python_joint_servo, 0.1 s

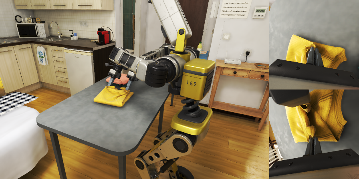R joints 88 38 -101 115 -97 50 -115, 396 -16 69, 10 48 -87, 25 -86 -44, 3. L joints 97 -12 -121 51 -87 90 75, 535 25 69, 16 49 -86, 28 -86 -44, 3. Torso joints 341. Base. Camera -270 818 545, 53 -74 -41, -80 -59 2
right.servo_j([1.542, 0.659, -1.761, 2.013, -1.686, 0.879, -2.005])
right.gripper.move(0.003)
left.servo_j([1.692, -0.216, -2.118, 0.895, -1.513, 1.573, 1.305])
left.gripper.move(0.003)
torso.move(0.341)
base.move(0.000, 0.000, 0.000)

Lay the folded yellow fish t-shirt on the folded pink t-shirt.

right.servo_j([1.513, 0.677, -1.769, 2.002, -1.694, 0.852, -2.037])
right.gripper.move(0.005)
left.servo_j([1.659, -0.248, -2.132, 0.846, -1.528, 1.571, 1.301])
left.gripper.move(0.005)
